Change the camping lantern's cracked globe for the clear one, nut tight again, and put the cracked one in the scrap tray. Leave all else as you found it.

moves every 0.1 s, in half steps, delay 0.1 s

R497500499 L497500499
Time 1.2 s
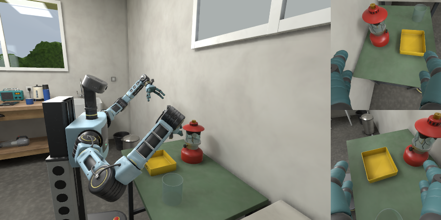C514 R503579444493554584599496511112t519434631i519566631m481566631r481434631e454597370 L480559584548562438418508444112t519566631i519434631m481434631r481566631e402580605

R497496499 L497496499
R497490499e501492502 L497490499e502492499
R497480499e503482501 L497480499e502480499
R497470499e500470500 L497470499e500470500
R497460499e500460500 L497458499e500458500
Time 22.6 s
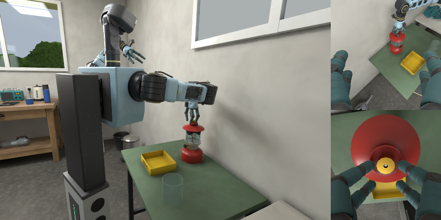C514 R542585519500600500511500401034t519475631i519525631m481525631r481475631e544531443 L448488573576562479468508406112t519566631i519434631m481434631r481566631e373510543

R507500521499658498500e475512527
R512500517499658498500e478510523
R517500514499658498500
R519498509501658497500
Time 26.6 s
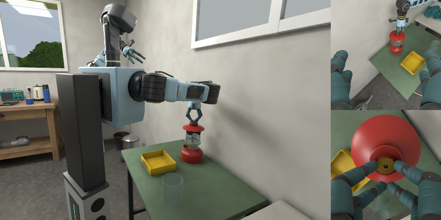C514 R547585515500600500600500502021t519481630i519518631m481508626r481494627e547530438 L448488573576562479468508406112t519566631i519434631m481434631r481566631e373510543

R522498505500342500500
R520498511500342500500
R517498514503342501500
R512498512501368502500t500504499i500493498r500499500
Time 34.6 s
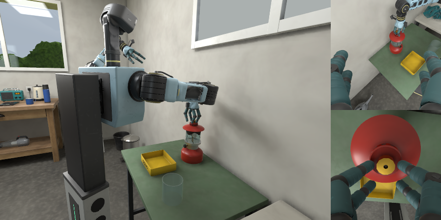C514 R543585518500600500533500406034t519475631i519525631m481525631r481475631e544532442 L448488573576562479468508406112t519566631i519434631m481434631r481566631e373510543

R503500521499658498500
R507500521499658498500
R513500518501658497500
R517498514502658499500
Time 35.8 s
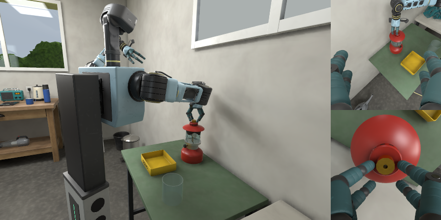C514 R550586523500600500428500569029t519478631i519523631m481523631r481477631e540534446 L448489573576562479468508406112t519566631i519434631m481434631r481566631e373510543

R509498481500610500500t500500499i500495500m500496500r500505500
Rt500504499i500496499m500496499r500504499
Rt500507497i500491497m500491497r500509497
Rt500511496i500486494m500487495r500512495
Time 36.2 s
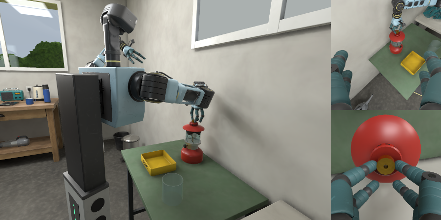C514 R552586521500600500478500597023t519480631i519520631m481518631r481482631e541535444 L448488573576562479467508406112t519566631i519434631m481434631r481566631e373510543

Rt500510497i500487495m500490496
Rt500510497i500486495m500493497r500507497
R498498501500474500500r500503499
R495498509500428500500t500510497m500498500
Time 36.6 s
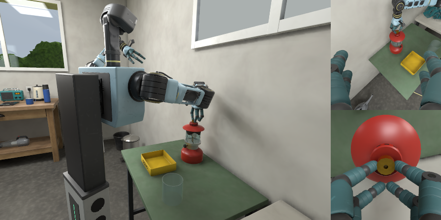C514 R552586521500600500476500597021t519482631i519519631m481507626r481493626e541535444 L448488573576562479468508406112t519566631i519434631m481434631r481566631e373510543

R491498513500382500500
R485498516500356500500
R482498513502346499500
R477498508502342499500
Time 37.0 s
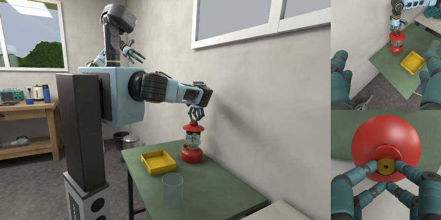C514 R550586523500600500419500558021t519482631i519519631m481507627r481492627e539534447 L448489573576562479468508406112t519566631i519434631m481434631r481566631e373510543

R475498503501342502500
R475498498500342500500
R475498494500342500500
R476498487500342500500
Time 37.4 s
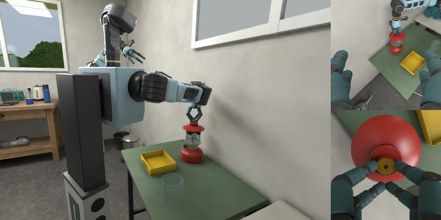C514 R546586524500600500401500484021t519482631i519519631m481507627r481492627e540533447 L448489573576562479468508406112t519566631i519434631m481434631r481566631e373510543

R478498481500342500500t500509498i500487496m500501500r500500501
R483498477501342502500
R488498474501342502500t500508497i500488496
R492498473500342500500t499507498i500490497m500502501r500498501
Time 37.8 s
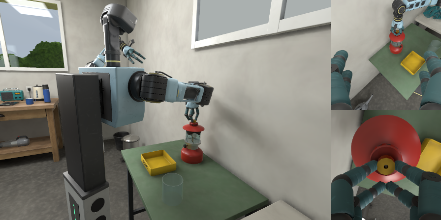C514 R543585522500600500450500413021t519482631i519519631m481508627r481492627e542532444 L448489573576562479468507406112t519566631i519434631m481434631r481566631e373510543

R498498472500342500500t499505499i500492498m500504502r500495502
R503498472500342500500t500504499i500493498m500505502r500494502
R510498474498342501500i500494498m500505501
R513498476500342500500t500503499i500495498m500505501r500496501
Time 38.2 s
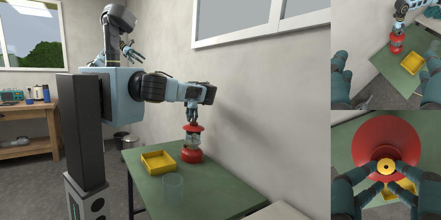C514 R543585518500600500546500411022t519482631i519520631m481512629r481487629e545531440 L448488573576562479468508406112t519566631i519434631m481434631r481566631e373510543

R519498478500342500500
R521498484500342500500t500506498i500492497m500498499r500501499
R524498489500342500500t500509497i500487495m500493497r500507497
R525498493500342500500t500510497i500485495m500491497r500509497
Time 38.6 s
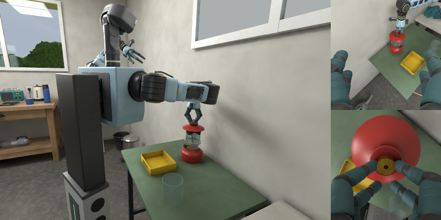C514 R546585515500600500598500480021t519482631i519519631m481512628r481487629e547530438 L448488573576562479468507406112t519566631i519434631m481434631r481566631e373510543

R524498500500342500500t500511496i500485495m500492497r500508497
R524498505500342500500m500496499
R520498511500342500500t500509497i500487496m500499500r500501500
R517498514500342500500t500508498i500489497m500502501r500498501
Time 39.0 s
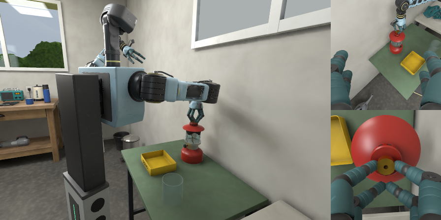C514 R549585516500600500584500554021t519482631i519519631m481507627r481493627e546529439 L448488573576562479468508406112t519566631i519434631m481434631r481566631e373510543

R513498514500368500500t500504499i500494498m500501500r500499500
R506498508500416500500t500501500i500500499m500499500r500501500
R502500499500486500500t500498500i500502500m500501500r500499500
R497500488500558500500t500496500i500504500m500504500r500496500
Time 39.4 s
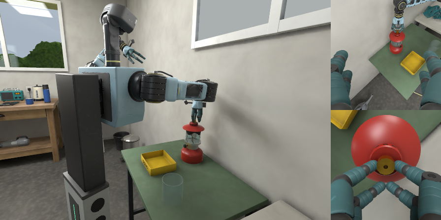C514 R551585518500600500532500595023t519481631i519520631m481508627r481492627e545528442 L448489573576562479468508406112t519566631i519434631m481434631r481566631e373510543

R492500482500610500500t500494499i500507500m500510501r500490501
R486500480502636499500t499494500i500505501m500513503r500488503
R481500482502646499500t499497500i500502500m500512503r500488503
R478500486500648500500m500509502
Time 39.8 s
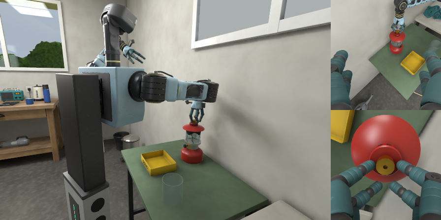C514 R550585516500600500578500563035t519474631i519525631m481517629r481483629e547529439 L448488573576562479467507406112t519566631i519434631m481434631r481566631e373510543

R475500489500650500500t500501500m500505501r500494501
R476500495500650500500m500503501
R478500499500650500500m500502501
R478500505500648500500
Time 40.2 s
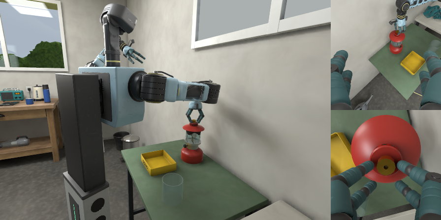C514 R546586515500600500599500484034t518475631i519525631m481524631r481476630e547530438 L448488573576562479468508406112t519566631i519434631m481434631r481566631e373510543

R480498509500648500500
R482498513500648500500
R487498515500648500500
R493500519500650500500
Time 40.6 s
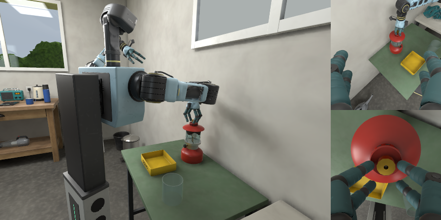C514 R543586517500600500554500416034t519475631i519525631m481525631r481475630e545531441 L448488573576562479468508406112t519566631i519434631m481434631r481566631e373510543

R496500520500650500500
R500500520500650500500
R505498520500648500500
R510498517499648498500e477510526
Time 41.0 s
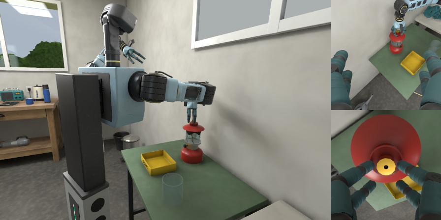C514 R543586521499600500473500404034t519475631i519525631m481525631r481475630e542532444 L448489573576562479468508406112t519566631i519434631m481434631r481566631e373510543

R516498515499648498500
R518500510499648498500
R520500506502650499500
R522500501502648499500
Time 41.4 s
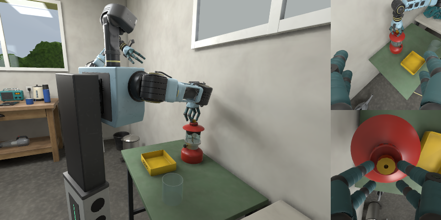C514 R545586524500600499406500465034t519475631i519525631m481525631r481475630e539533447 L448489573576562479468508406112t519566631i519434631m481434631r481566631e373510543

R523498498502648499500t500505500i500496500m500495500r500504500
R523498492500648500500
R517498490500624500500t500505500i500496500m500495500
R511500491500580500500t500504500i500496500m500496500r500504500
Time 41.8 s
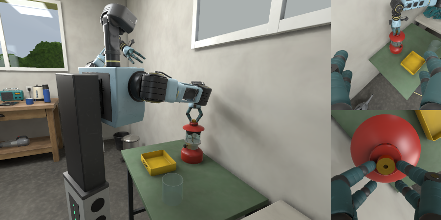C514 R549586524500600500407500536027t519479631i519522631m481521631r481478630e539533447 L448488573576562479468508406112t519566631i519434631m481434631r481566631e373510543

R504498494500538500500i500496500
Rt500503499i500496499m500496499
Rt500506498i500491497m500491497r500507498
Rt500510496i500486495m500487495r500512496
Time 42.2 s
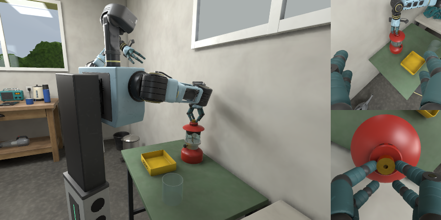C514 R550586524500600500419500558023t518480631i519520631m481516630r481482630e540534447 L448488573576562479468508406112t519566631i519434631m481434631r481566631e373510543

R498500496500492500500t500511496i500484494m500487495r500513495
R493498499500454500500t500513495i500482493m500488495r500512495
R486498502500408500500
R479498503500372500500t500514495i500480492r500507497
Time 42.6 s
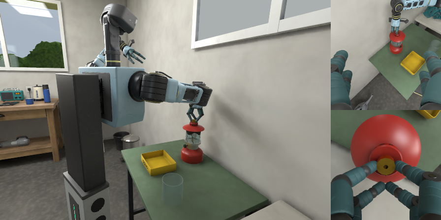C514 R549586524500600500412500547021t518482630i519519630m481505626r481493627e539533447 L448488573576562479468508406112t519566631i519434631m481434631r481566631e373510543

R475498498500356500500t500513496i500482493m500495498r500505498
R475498494500352500500t500512496i500483494m500496499r500504499
R477498488500352500500i500484494m500497499r500503499
R480498485501352502500t500511497i500485496m500498500r500502500
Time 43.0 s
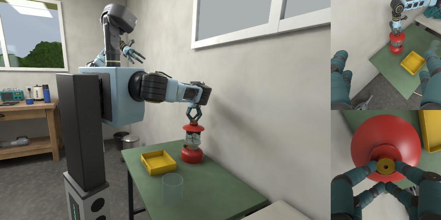C514 R546586524500600500404500471021t519482631i519519630m481505627r481492627e540533447 L448489573576562479468507406112t519566631i519434631m481434631r481566631e373510543

R482498480501352502500t500509497i500487496m500499500r500501500
R485498476501352502500i500488496m500501500r500499500
R490498474500350500500t500507498i500490497m500503501r500497501
R494498472500350500500t500505499i500493498m500505502r500495502
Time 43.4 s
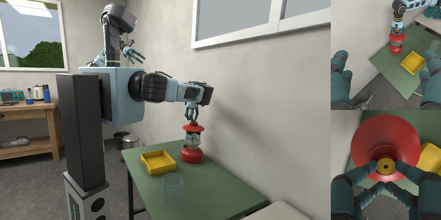C514 R543586521500600500467500405021t519482631i519519631m481507627r481491628e542532444 L448489573576562479468507406112t519566631i519434631m481434631r481566631e373510543

R500498471500350500500m500505502
R506498473501352502500t500505499i500494498r500496501
R511498475501352502500t500505499m500503501
R514500478500352500500t500504499i500495499r500498501
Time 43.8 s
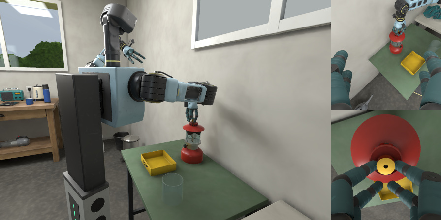C514 R543585517500600500548500413022t519481631i519519631m481511629r481486629e545531440 L448488573576562479468508406112t519566631i519434631m481434631r481566631e373510543

R517500479500350500500r500499500
R519498485500350500500t500505498i500494498
R523498487500350500500
R524498494500350500500i500493498r500501500
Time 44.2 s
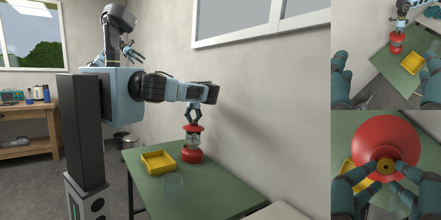C514 R545585515500600500595500468022t519482631i519520631m481512630r481486629e547530438 L448488573576562479468508406112t519566631i519434631m481434631r481566631e373510543

R523498498501350502500t500507498i500490497m500496498r500504499
R523498503501350502500t500510497i500486495m500492497r500508497
R521498508500352500500i500485495m500492497r500508497
R517498512502352499500i500486495m500495498r500504498
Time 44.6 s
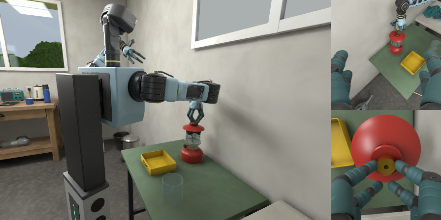C514 R549585516500600500587500549021t519482631i519519631m481508628r481490628e546529439 L448488573576562479468508406112t519566631i519434631m481434631r481566631e373510543

R514496516502358499500t500507498i500489496m500501500r500499500
R509494511500396500500t500505499i500492498m500504502r500496502
R504492505t500504499i500494498m500506502r500494502
R500494500500478500500t500504499i500495499m500506502r500494502
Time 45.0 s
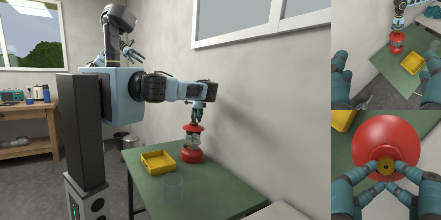C514 R552585518500600500531500595022t519481631i519519631m481509629r481489629e545528442 L448488573576562479468508406112t519566631i519434631m481434631r481566631e373510543

Rt500503499i501496499m500505502r500495502
Rm500503501r500497501
R500498496t500505499i501492498m500499500r500501500
Rt500506498i501491497m500497499r500503499
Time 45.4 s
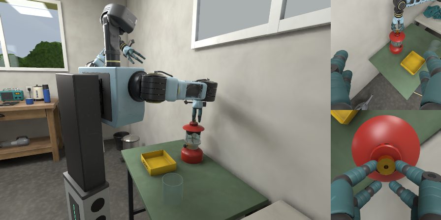C514 R551585518500600500528500596022t519481631i519520631m481513630r481485630e545528442 L448488573576562479468508406112t519566631i519434631m481434631r481566631e373510543

Ri501490497
R500492496i501492497m500499499r500501499 L504502494t500488500i500512500m500512500r500488500
R500482496t499504499i501493498m500501500r500499500 L512510488
R501462493502500499500i501494498m500502500 L528526479501498502500t500489500i500511500m500511500r500489500
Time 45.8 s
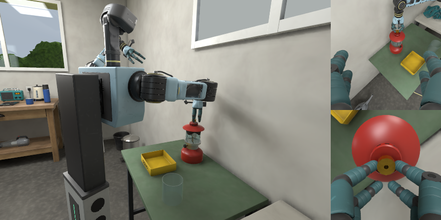C514 R552584518500600500529500596022t519482631i519520631m481511629r481487629e545528441 L448489573576562479468508406104t519560632i519439632m481439632r481561632e373510543

R503440483503500497500i501492498m500501500 L547544468500496504500t500489499i500511499m500511499r500489499
R513422461508500490500t500506498i501491497m500498499r500501499 L567562459499492507500t500497501i500504501m500504501r500496501
R522414427514500483500i501490497r500502499 L581576450500492509500t500485500i500523500m500523500r500477500
R533414397520500476500i501490497m500497499r500503499 L589584445500492509500t500497500i500504500m500504500r500496500
